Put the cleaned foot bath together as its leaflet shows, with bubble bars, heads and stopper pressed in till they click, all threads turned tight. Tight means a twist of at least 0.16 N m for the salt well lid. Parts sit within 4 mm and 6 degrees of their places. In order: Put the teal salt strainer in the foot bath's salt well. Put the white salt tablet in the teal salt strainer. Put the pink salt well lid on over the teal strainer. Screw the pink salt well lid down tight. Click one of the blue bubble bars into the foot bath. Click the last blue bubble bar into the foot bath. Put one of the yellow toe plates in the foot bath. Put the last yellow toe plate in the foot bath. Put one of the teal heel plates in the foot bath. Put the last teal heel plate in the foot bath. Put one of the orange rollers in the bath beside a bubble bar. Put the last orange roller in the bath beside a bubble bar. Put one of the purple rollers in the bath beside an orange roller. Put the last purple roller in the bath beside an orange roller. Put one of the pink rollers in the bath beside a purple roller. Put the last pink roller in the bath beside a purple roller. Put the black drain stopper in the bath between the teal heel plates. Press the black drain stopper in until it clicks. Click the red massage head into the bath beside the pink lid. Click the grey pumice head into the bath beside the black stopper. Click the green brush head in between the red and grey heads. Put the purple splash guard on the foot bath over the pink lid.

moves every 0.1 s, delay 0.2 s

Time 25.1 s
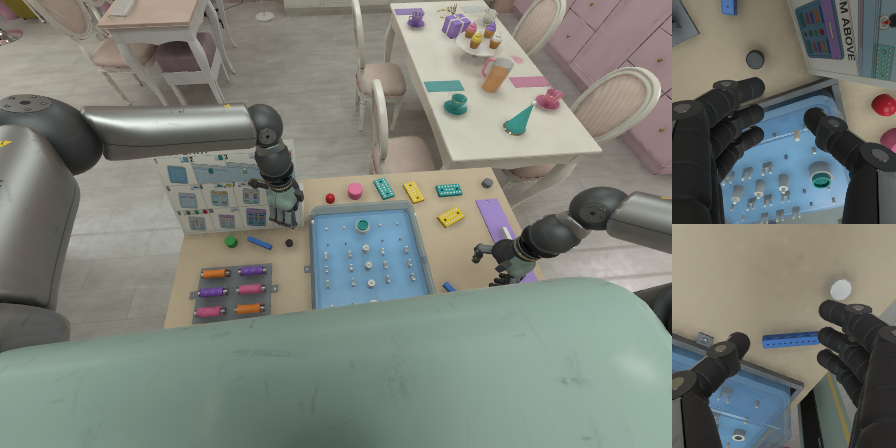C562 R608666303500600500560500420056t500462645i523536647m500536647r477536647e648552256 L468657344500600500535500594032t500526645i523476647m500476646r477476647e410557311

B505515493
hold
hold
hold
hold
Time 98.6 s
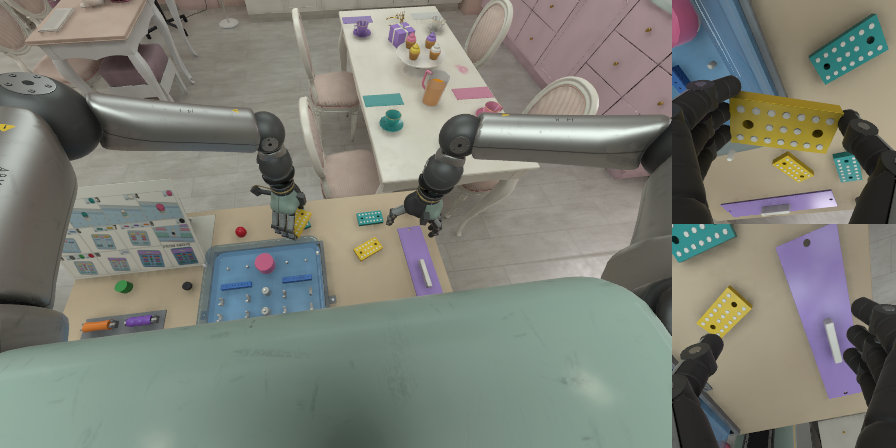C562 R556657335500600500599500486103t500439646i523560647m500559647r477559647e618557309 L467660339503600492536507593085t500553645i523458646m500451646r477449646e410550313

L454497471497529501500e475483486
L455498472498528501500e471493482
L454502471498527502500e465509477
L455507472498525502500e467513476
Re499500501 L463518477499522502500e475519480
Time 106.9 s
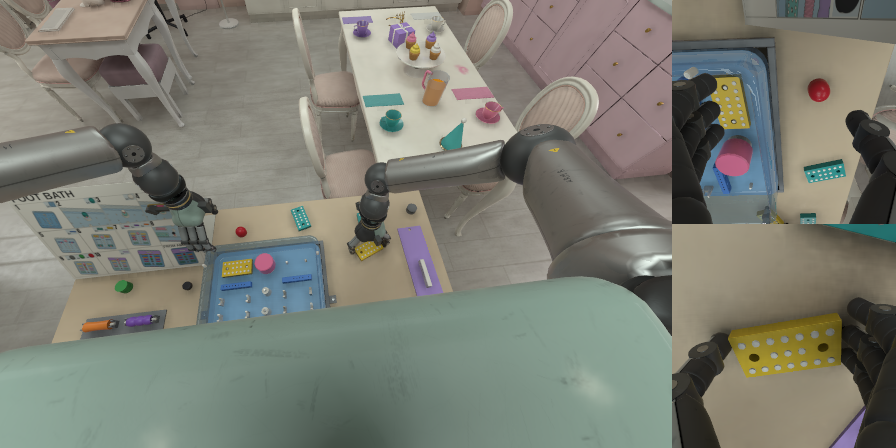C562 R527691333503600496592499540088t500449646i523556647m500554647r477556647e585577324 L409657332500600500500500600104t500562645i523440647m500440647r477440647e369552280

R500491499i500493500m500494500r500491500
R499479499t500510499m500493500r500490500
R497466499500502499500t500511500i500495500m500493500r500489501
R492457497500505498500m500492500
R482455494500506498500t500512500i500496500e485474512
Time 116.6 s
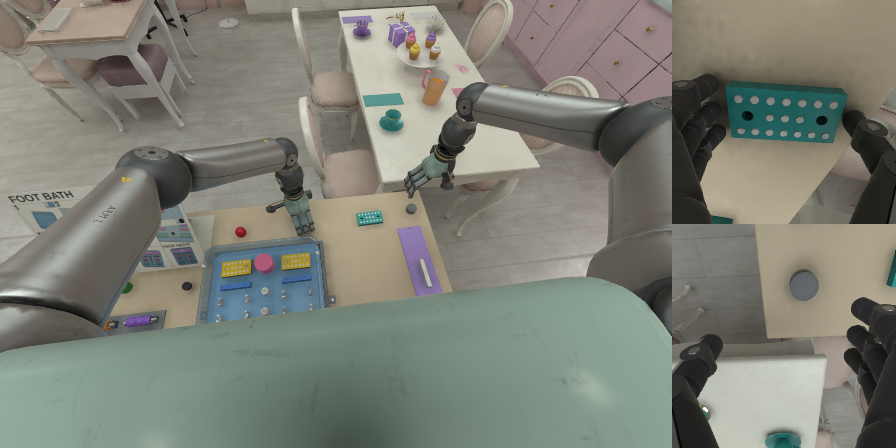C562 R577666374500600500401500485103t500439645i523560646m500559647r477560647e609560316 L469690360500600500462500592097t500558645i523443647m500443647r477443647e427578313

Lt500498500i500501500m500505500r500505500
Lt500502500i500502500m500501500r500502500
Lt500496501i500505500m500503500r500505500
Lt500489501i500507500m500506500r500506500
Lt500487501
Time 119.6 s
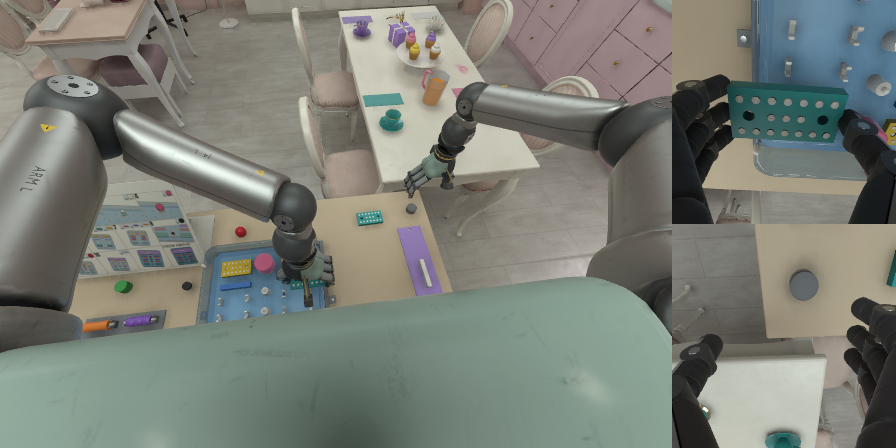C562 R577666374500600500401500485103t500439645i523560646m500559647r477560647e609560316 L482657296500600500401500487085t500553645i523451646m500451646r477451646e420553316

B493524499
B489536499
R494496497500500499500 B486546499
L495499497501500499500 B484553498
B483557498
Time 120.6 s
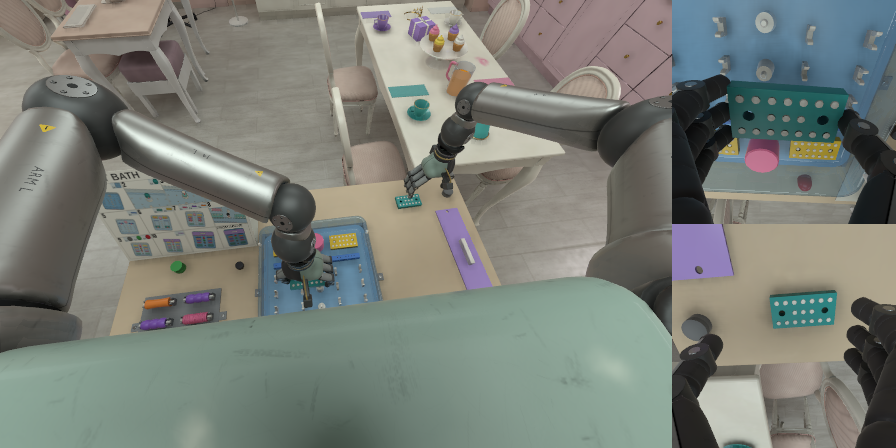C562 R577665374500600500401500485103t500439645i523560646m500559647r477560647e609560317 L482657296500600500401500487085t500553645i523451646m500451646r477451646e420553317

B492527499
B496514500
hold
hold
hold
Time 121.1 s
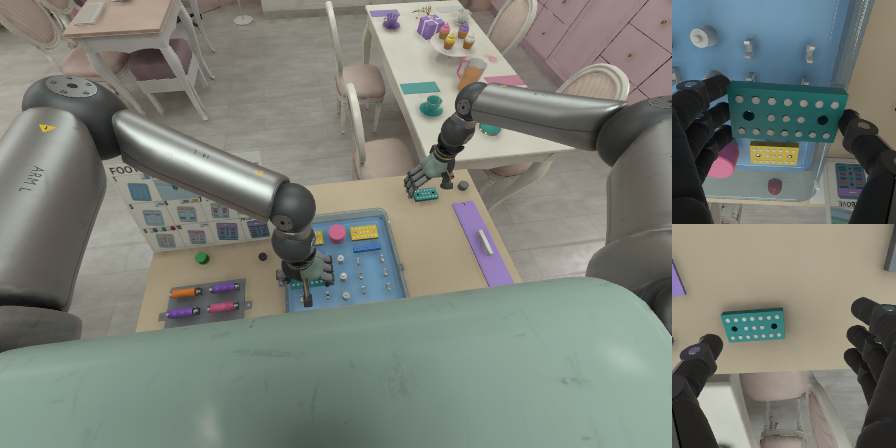C562 R577665374501600500401501485103t500439645i523560646m500559647r477560647e610560317 L483657296501600500401501487085t500553645i523451646m500451646r477451646e422553317

hold
hold
hold
L499500499
hold
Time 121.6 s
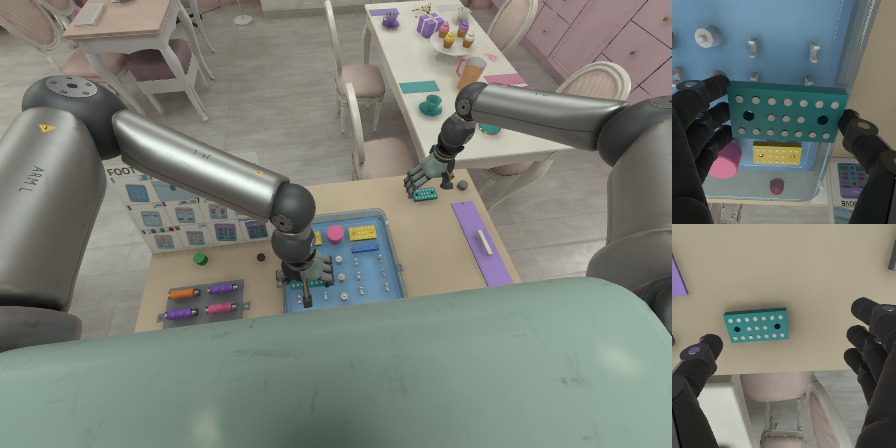C562 R576665374500600500401500485103t500439645i523560646m500559647r477560647e608560317 L482657296500600500401500487085t500553645i523451646m500451646r477451646e420553316

hold
hold
R503503504 L501502490500500501500
R507508509 L504507480500500502500
R512514515 L509512470500500503500e531513505
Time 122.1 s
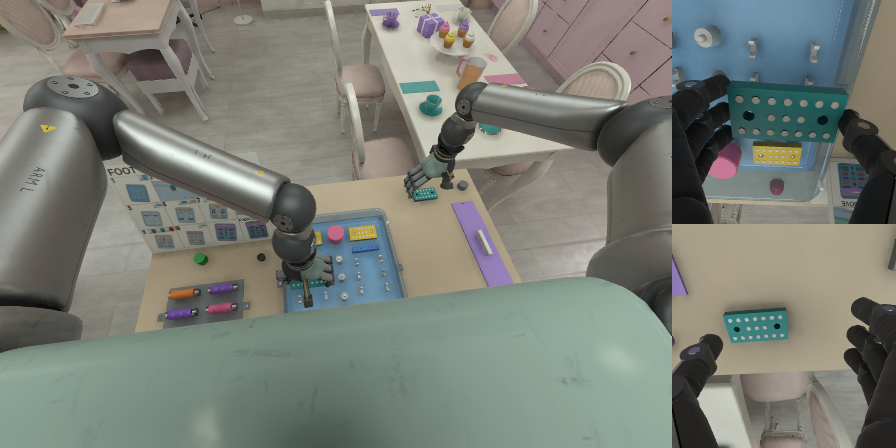C562 R577666375500600500401500485103t500439645i523560646m500559647r477560647e608560317 L482657294499600500401499487085t500553645i523451646m500451646r477451646e421554317

R516518520 L512517463499500505500e548508506
R517521520 L511523464499500506500e551514502
R515522519 L509527469500500505500e542523497
R508520512 L505525478500499503500
R502514505 L501520490
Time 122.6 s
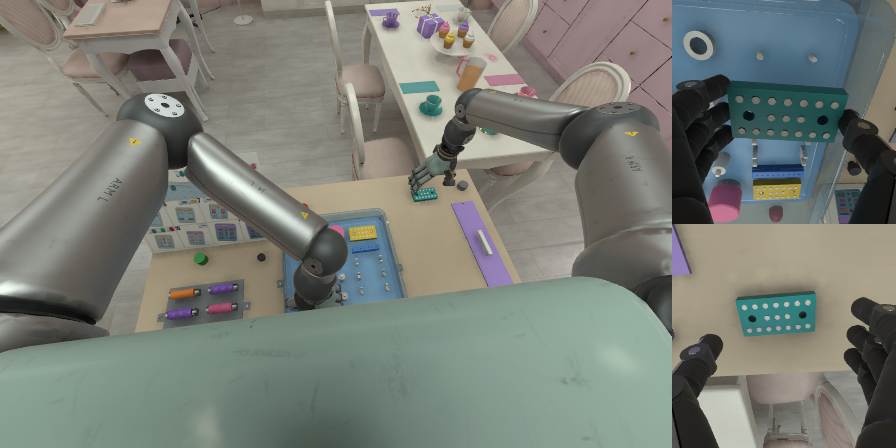C562 R585676384500600499401500485103t500439645i523560646m500559647r477560647e599565321 L487667279492600499401491487085t500553645i523451646m500451646r477451646e440560318

R500508500 L498512496
hold
hold
hold
L500499499
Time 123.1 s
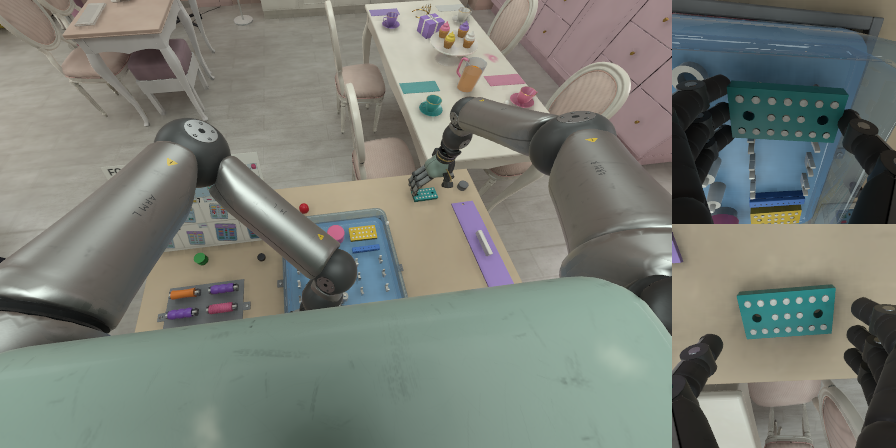C562 R587682387500600500401500485103t500439645i523560646m500559647r477560647e592571323 L489674275490599499401490486085t500553645i523451646m500451646r477451646e447568317

L499500498
L496502495500501501500
L494504493
L496507494500500501500
L498509497
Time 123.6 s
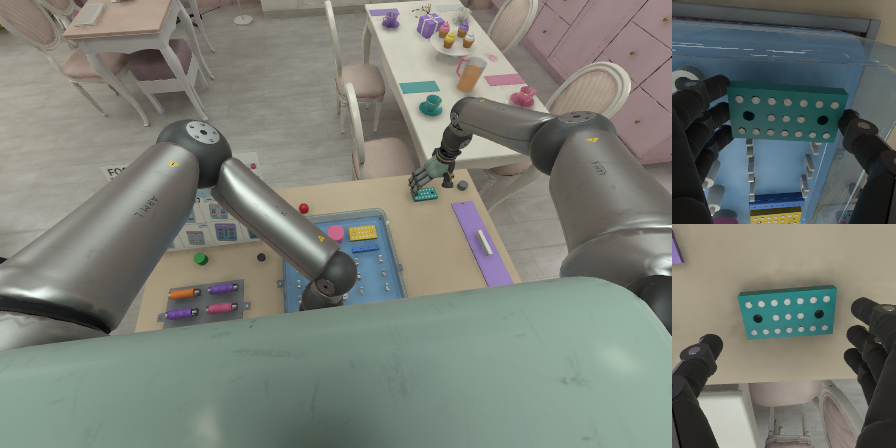C562 R587682387500600500401500485103t500439645i523560646m500559647r477560647e592571323 L487675273489599499401489487085t500553645i523451646m500451646r477451646e447569316

L499509499
L499507500
L499506499
L499505499
L499505499
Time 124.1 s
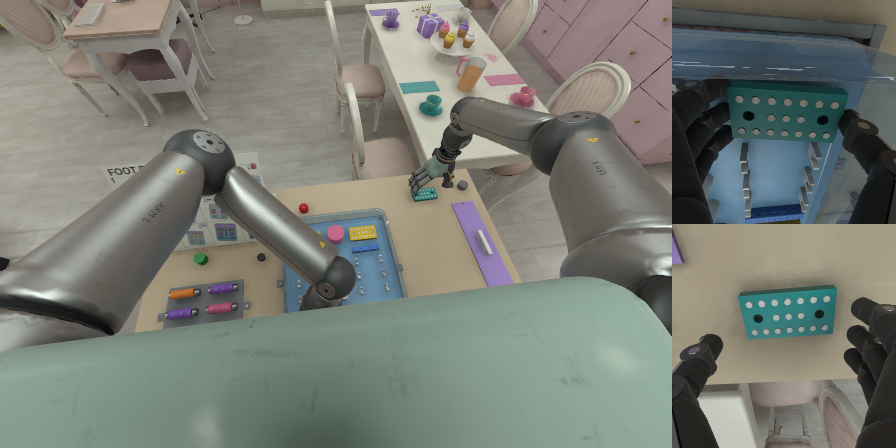C562 R587682387500600500401500485103t500439645i523560646m500559647r477560647e592571323 L487680273488599499402488487085t500553645i523451646m500451646r477451646e448572315

L500504498
L500502498
L499500499
hold
hold
R498504496 Lt500493500i500504500m500504500r500504500
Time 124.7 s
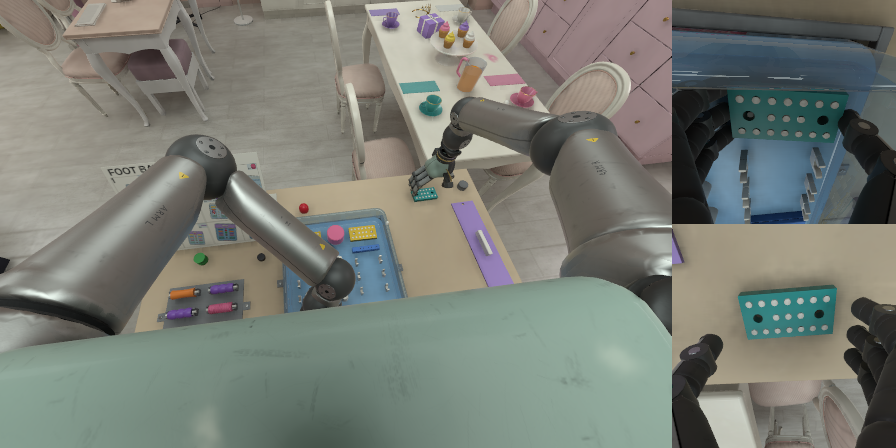C562 R587682387500600500401500485103t500439645i523560646m500559647r477560647e592571323 L487682273488599499402488487085t500554645i523451646m500451646r477451646e447574315

R497511493500499500500 Lt500501500i500500501m500500501r500500501
R497514494 Li500499500m500499500r500499500
R498514498t500502500i500498500m500498500r500498500 Lm500499500
R499512498t500504500m500499500 Lt500501500i500499500m500499500r500499500
R499508498t500508501i500497501m500497501r500497501 Lt500499500
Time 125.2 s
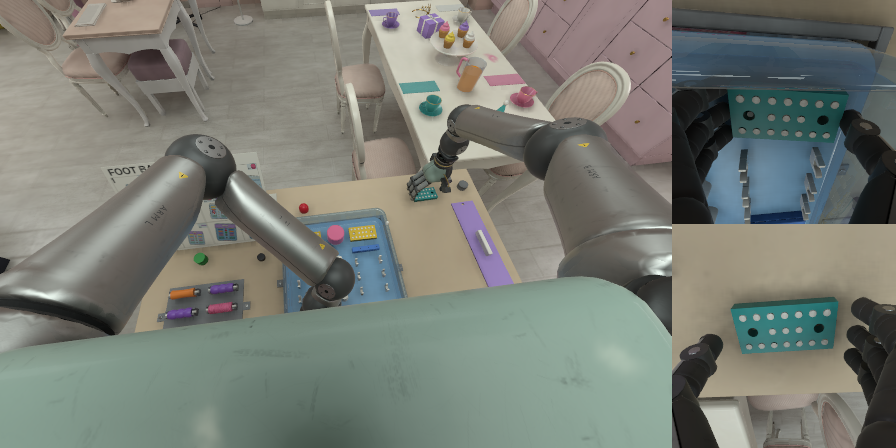C562 R586687386500600500401500484103t500439645i523560646m500559647r477560647e591573323 L487682273488599499402488487088t500555645i523450647m500449647r477449646e447574315

R499504499t500503500i500497500m500497500r500497500 Lt500504500i500496500m500496500r500496500
Rt500504500i500494500m500494500r500494500 L500500499i500496500m500495500r500496500
Rt500506500i500492500m500492500r500492500 Lt500503500i500495500
Rt500508500i500495500m500495500r500495500 Lt500501500m500496500
Rt500504500i500495500m500495500r500495500
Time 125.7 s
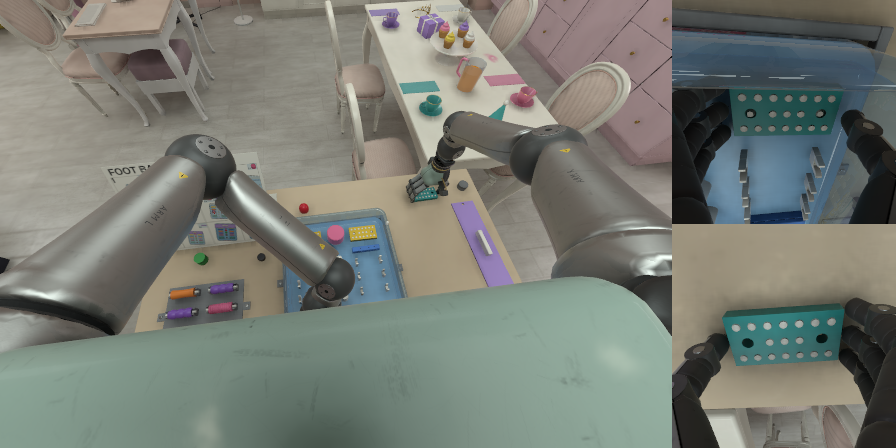C562 R586691386500600500401500484091t500445645i523554647m500554647r477554647e588577323 L487682273488599499402488487094t500558645i523446647m500446647r477446646e447574315

Rt500499500i500499500m500499500r500499500 Li500498499m500498499
Rt500504500i500496500m500496500r500496500
Rt500511500i500494500m500494500r500494500
Rt500512500 Li500501500m500501500
R499497498t500515500i500491500m500491500r500491500 L499499499r500500499
R499489497 L500495499
R498480495 L500490499t500499500r500499500
R492473488 L500484499r500500501
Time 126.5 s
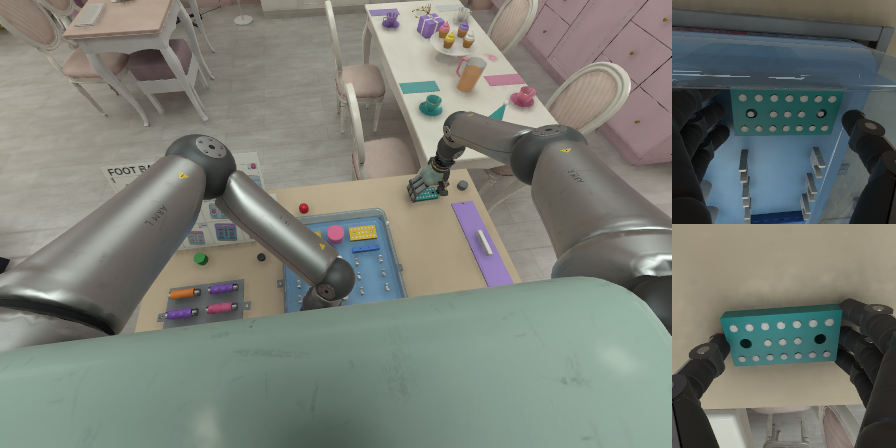C562 R586690385500600500401500484085t500447645i523550646m500550646r477550646e589575323 L487682273488599499402488487096t500558645i523444646m500444646r477445646e448574315

R486469479500501500500 L500479499500501500500t500498500
R480468472500502500500 L498470499501505500500m500501501e501475507
R477469468500502500500 L495462501501511499500i500503501m500503501r500502500e498467508
R477473468 L487459508500519499500t500495500i500507501m500507501r500506500e485459509
R477477469499501501500 L478460514499526498500t500492500i500510501m500509500r500509500e472453506
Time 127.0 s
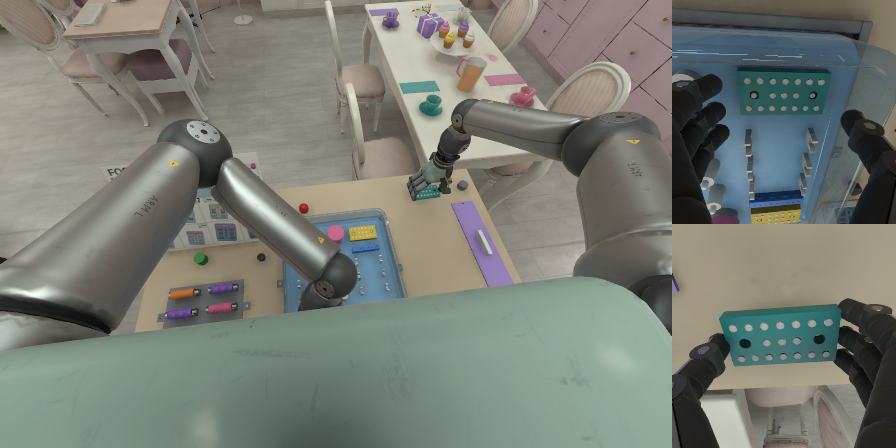C562 R580677378500600500401501485085t500447645i523550646m500549646r477549646e603567318 L487671273489599500401489490095t500557645i523445646m500445646r477445647e448567317

R481482475 L468472521499530498500t500489500i500511500m500511500r500511500e456458503
R487488483499501500500 L461487524499532498500t500491500i500511500m500511500r500511500e441471496
R493494490e501496500 L457497524499533498500t500493500i500511500m500512500r500511500e431482490
R497497496 L456503521498534498500t500494500i500505500m500505500r500505500e429490483
L455507514498534498500t500493500i500505500m500505500r500505500e429495476
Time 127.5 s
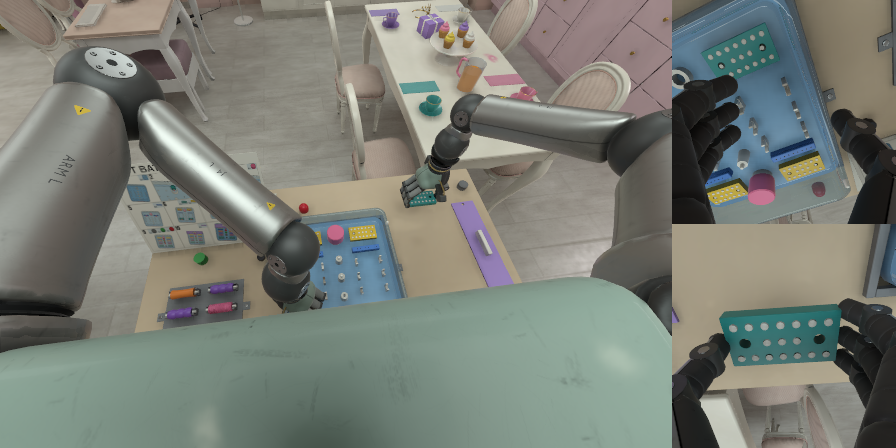C562 R570665364500600500401500488085t500447645i523550646m500549646r477549646e612560313 L471653284494600504411493544070t500547645i523459647m500459647r477459647e422543317

L454511506498534498500t500492500i500504500m500504500r500504500e433498470
L452511500499534498500t500496500r500504500e429508460
L452512494499532498500t500495500e424522445
L454512489498529499500t500498500i500502500e431529437
L459511487499524500500t500494499i500504499m500503499r500503500e448527438
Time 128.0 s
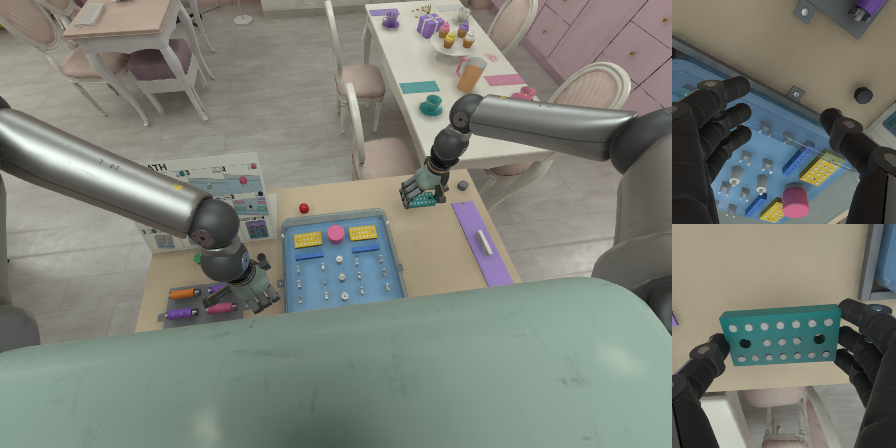C562 R570666363500600500401500488085t500447645i523550646m500549646r477549646e612561313 L449659289499600503449497586056t500539645i523466647m500466647r477465647e391544304

L467509488499518500500t500498500i500500499m500500499r500501500e463519447
L477507490499512500500i500499500e477514460
L487503495500506500500m500499500r500499500
L496501498
hold
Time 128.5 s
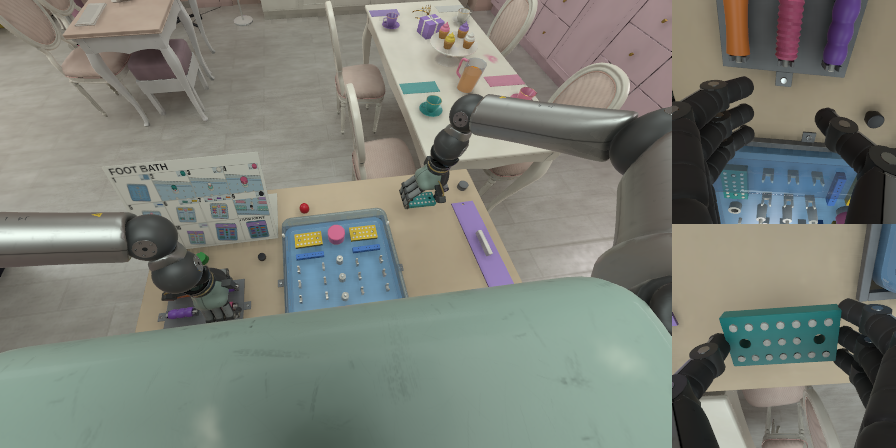C562 R570666363500600500401500488085t500447645i523550646m500549646r477549646e613561314 L429665284501600500487500599050t500535645i523467646m500467646r477467647e365557273

hold
hold
B493497501
B480491501
B467485502
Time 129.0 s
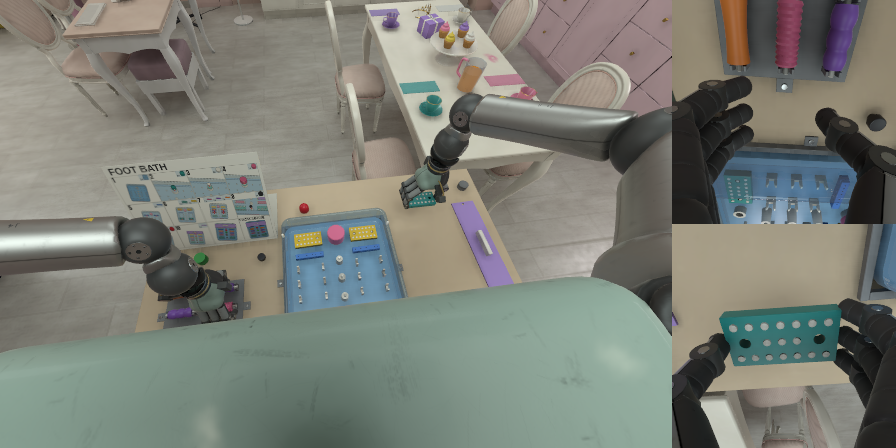C562 R570666363500600500401500488085t500447645i523550646m500549646r477549646e613561313 L428665284500600500488500599051t500536645i523466647m500467646r477467647e364557270

B461482502
B463483502
B473488501
R497502505500500500500 B487495501
hold
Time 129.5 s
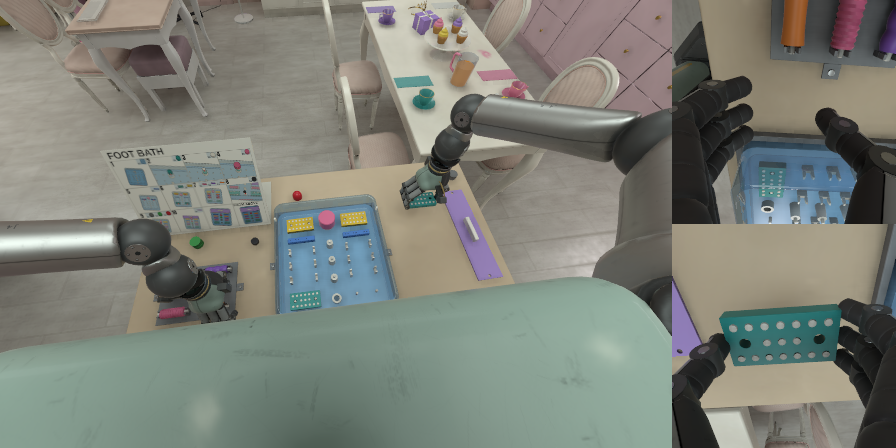C561 R570665364500600500401500488085t500447645i523550646m500549646r477549646e612561315 L428665284500600501488499599051t500536645i523466647m500467646r477467647e363557273

hold
hold
hold
hold
hold
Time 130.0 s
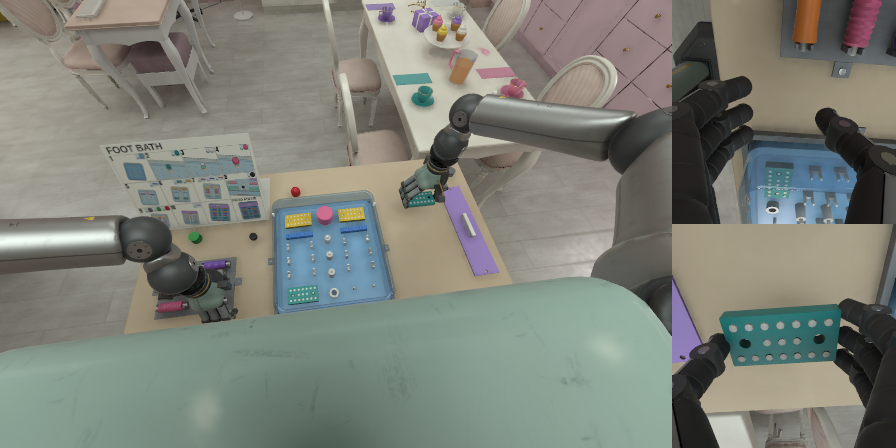C562 R571666363500600500401500488085t500447645i523550646m500549646r477549646e614561312 L428666283501600500488501599051t500536645i523466647m500467646r477467647e365557270

hold
hold
hold
R494497491 L492502500t500498500i500502500m500501501r500502500e495504488
R487495480 L484505501t500495500i500505500m500504501r500505500e491506478
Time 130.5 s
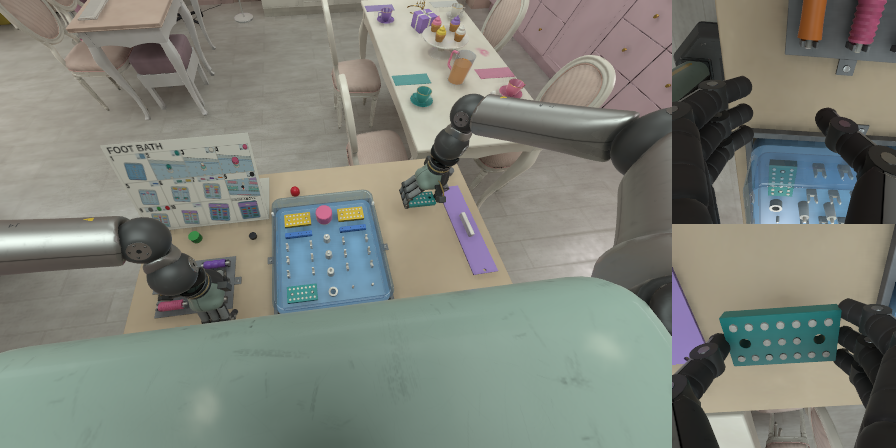C562 R570666364500600500401500488085t500447645i523550646m500549646r477549646e613561313 L428665284500600500488500599051t500536645i523466647m500467646r477467647e364557271

R480493470500500499500 L475510501t500495500i500505500m500505500
R474492464500500498500 L469514504t500495500i500505500m500505500r500505500
R469492460500500498500 L466516505t500495499i500502500m500502500r500502500
R467493458500500498500e492499507 L468517505t500498500i500501500m500501500r500501500
R466492456500500498500e484492514 L478518503t500499500i500501500m500501500r500501500
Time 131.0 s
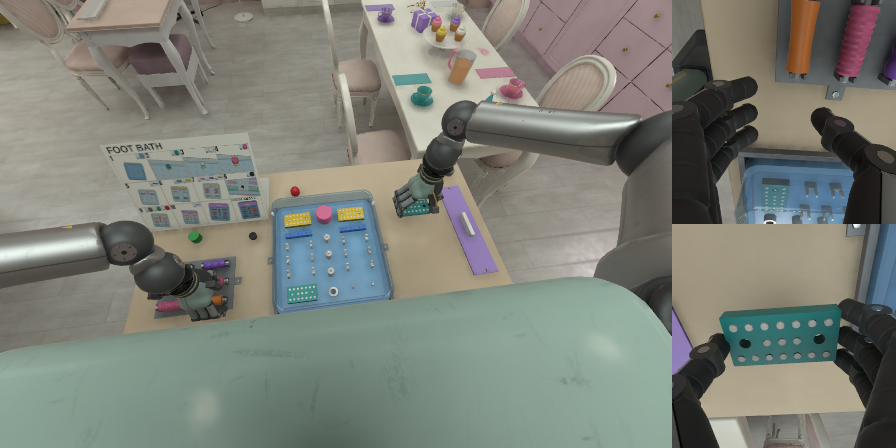C562 R560663350502600501401502488085t500447645i523550646m500549646r477549646e614561313 L416670286500600500488500599041t500531645i523472647m500472647r477472647e358558258

R467491456500500498500e476484520 L490515501
R468492456499500498500e470482523 L497508500
R468493455499500498500e461482525
R467496455500500498500e455488525
R468499456500500498500e448495522 L500499499
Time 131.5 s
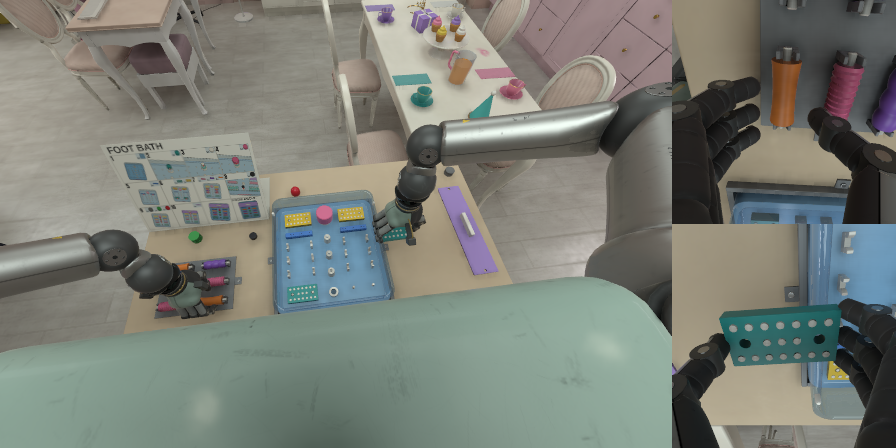C562 R543659329505600501401505488085t500447645i523550646m500549646r477549646e605556321 L408678288501600500488500599039t500529645i523473647m500472647r477473647e358559255

R468505455499500498500e442500520
R469512459500500498500
R476524467500500498500
R483531475
R491531485
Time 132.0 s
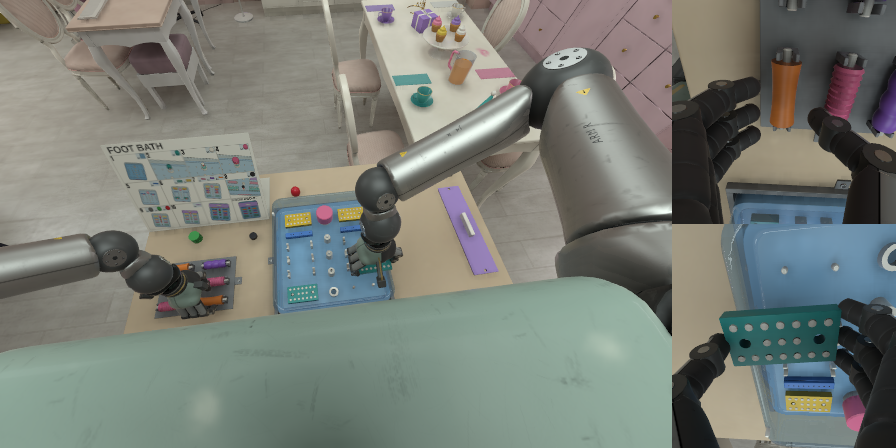C562 R525661306509600502401509487085t500447645i523550646m500549646r477549646e576555332 L408678288501600500488500599039t500529645i523473647m500473647r477473647e358559255

R498524495500500500500
R500513498
hold
hold
hold
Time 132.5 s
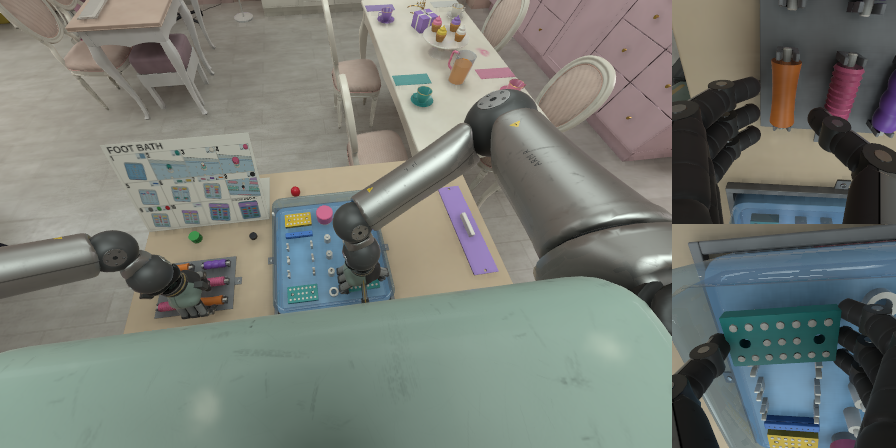C562 R520675299511599501401511488085t500447645i523550646m500549646r477549646e565567332 L408678288500600500488500599039t500529645i523473647m500473647r477473647e358559255

hold
hold
R503500500 L502499500
L503499500
hold
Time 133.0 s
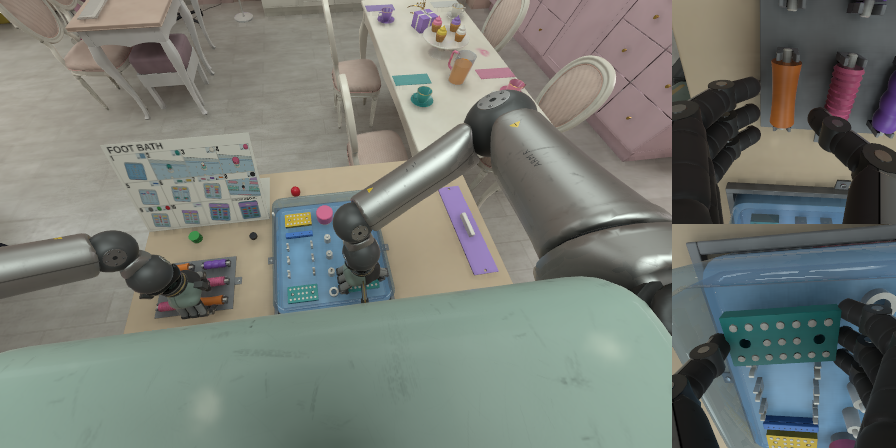C562 R520675299511599501401511488085t500447645i523550646m500549646r477549646e566567332 L408678288501600500488500599039t500529645i523473647m500473647r477473647e358559255

hold
hold
R503506496
R505512495501500500500
R504511497
R502508498
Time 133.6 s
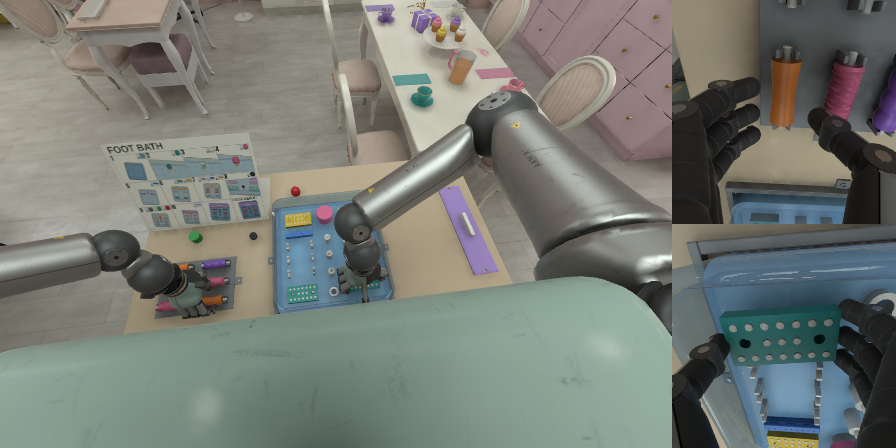C562 R521676298511599501401511487085t500447645i523550646m500549646r477549646e566568331 L408678288501600500488500599039t500529645i523473647m500473647r477473647e359559255

R501507499e496502499 L501499499
R500506499
R501505499
R501504499
hold
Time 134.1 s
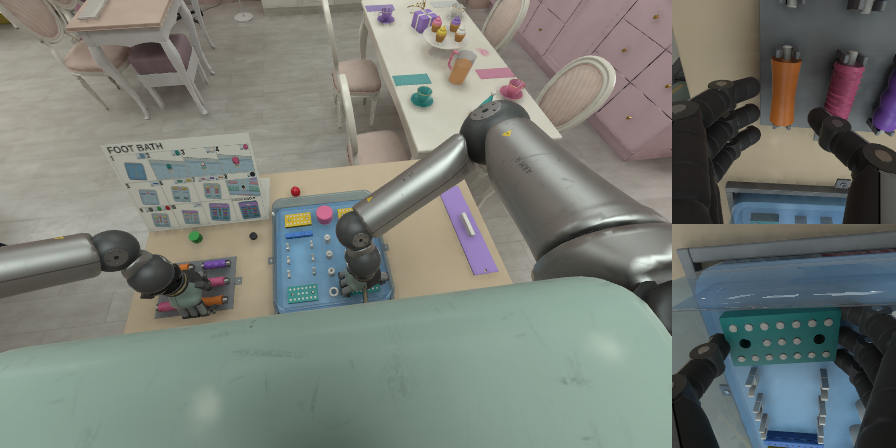C562 R521681298511599502401511488085t500447645i523550646m500549646r477549646e565571331 L408678288501600500488500599039t500529645i523473647m500473647r477473647e359559255

R501500499
hold
hold
Rt500508500i500496500m500496500r500496500 L499505499
Rt500501500i500500501m500500501r500500501 L497511499
Rt500499500i500501500m500501500r500501500 L498514498
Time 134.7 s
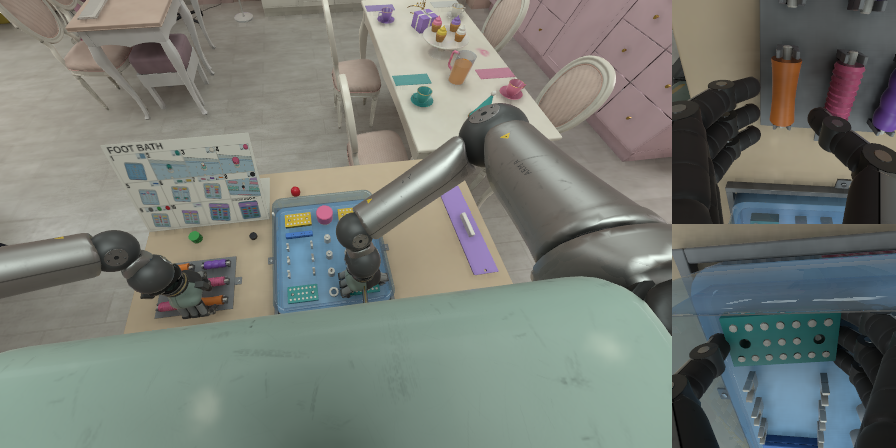C562 R521682298511599502401511488085t500447645i523550646m500549646r477549646e565572330 L408678288501600500488500599039t500529645i523473647m500473647r477473647e359560256

L500515498t500498500i500502500m500502500r500501500
Rt500499500i500501500m500501500r500501500 L501513499t500497500r500502500
Rt500499500 L501508499500499501500t500498500r500501500
Rt500499500i500501500m500501500r500501500 L501503500
Rt500499500 L501501499
